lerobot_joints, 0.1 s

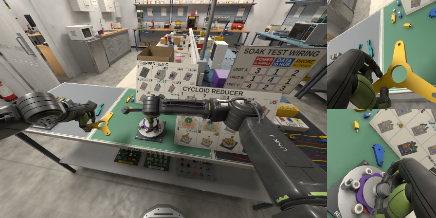R joints 86 9 -91 93 49 -82 82, 508 70 946, -1 0 -100, 100 10 -1, 18, tips 17 22 107, 18 66 108, 6 45 65, -10 42 57, -22 42 52. L joints 91 79 -82 131 62 -80 66, 422 317 1020, 1 0 -100, -98 -21 -1, 12, tips 17 -26 110, 18 -61 110, 6 -45 63, -10 -43 56, -22 -42 51. Torso joints 418. Base. Head 0 41. Camera 107 3 1395, 75 0 -66, 0 -100 0
{"right_j1.pos": 85.8, "right_j2.pos": 8.6, "right_j3.pos": -91.2, "right_j4.pos": 92.9, "right_j5.pos": 49.4, "right_j6.pos": -81.7, "right_j7.pos": 82.1, "right_grip.pos": 19, "right_thumb_x.pos": 16.7, "right_thumb_y.pos": 22.3, "right_thumb_z.pos": 106.6, "right_index_x.pos": 18.2, "right_index_y.pos": 65.8, "right_index_z.pos": 107.6, "right_middle_x.pos": 6.2, "right_middle_y.pos": 44.6, "right_middle_z.pos": 64.6, "right_ring_x.pos": -10.3, "right_ring_y.pos": 42.2, "right_ring_z.pos": 57.1, "right_little_x.pos": -21.8, "right_little_y.pos": 41.5, "right_little_z.pos": 52.2, "left_j1.pos": 90.6, "left_j2.pos": 79.0, "left_j3.pos": -81.7, "left_j4.pos": 131.2, "left_j5.pos": 61.9, "left_j6.pos": -80.0, "left_j7.pos": 65.8, "left_grip.pos": 12, "left_thumb_x.pos": 16.6, "left_thumb_y.pos": -25.8, "left_thumb_z.pos": 109.5, "left_index_x.pos": 17.7, "left_index_y.pos": -60.7, "left_index_z.pos": 109.8, "left_middle_x.pos": 6.4, "left_middle_y.pos": -44.8, "left_middle_z.pos": 63.1, "left_ring_x.pos": -10.0, "left_ring_y.pos": -42.8, "left_ring_z.pos": 55.8, "left_little_x.pos": -21.9, "left_little_y.pos": -42.0, "left_little_z.pos": 50.7, "t1.pos": 418.0, "forward.pos": 0.0, "left.pos": 0.0, "turn_left.pos": 0.0, "pan.pos": 0.1, "tilt.pos": 41.3}

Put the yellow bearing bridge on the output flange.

{"right_j1.pos": 85.6, "right_j2.pos": 8.6, "right_j3.pos": -91.4, "right_j4.pos": 92.8, "right_j5.pos": 49.1, "right_j6.pos": -81.6, "right_j7.pos": 82.3, "right_grip.pos": 3, "right_thumb_x.pos": 16.4, "right_thumb_y.pos": 23.4, "right_thumb_z.pos": 105.7, "right_index_x.pos": 18.9, "right_index_y.pos": 60.8, "right_index_z.pos": 105.7, "right_middle_x.pos": 6.2, "right_middle_y.pos": 44.6, "right_middle_z.pos": 64.6, "right_ring_x.pos": -10.4, "right_ring_y.pos": 42.4, "right_ring_z.pos": 56.8, "right_little_x.pos": -21.4, "right_little_y.pos": 41.5, "right_little_z.pos": 52.2, "left_j1.pos": 90.6, "left_j2.pos": 79.0, "left_j3.pos": -81.7, "left_j4.pos": 131.2, "left_j5.pos": 61.9, "left_j6.pos": -80.0, "left_j7.pos": 65.8, "left_grip.pos": 0, "left_thumb_x.pos": 15.6, "left_thumb_y.pos": -41.8, "left_thumb_z.pos": 98.5, "left_index_x.pos": 21.7, "left_index_y.pos": -39.7, "left_index_z.pos": 95.8, "left_middle_x.pos": 6.5, "left_middle_y.pos": -44.8, "left_middle_z.pos": 63.0, "left_ring_x.pos": -10.1, "left_ring_y.pos": -43.0, "left_ring_z.pos": 55.7, "left_little_x.pos": -21.6, "left_little_y.pos": -42.1, "left_little_z.pos": 50.6, "t1.pos": 418.0, "forward.pos": -0.2, "left.pos": 0.2, "turn_left.pos": 0.0, "pan.pos": 0.2, "tilt.pos": 41.3}
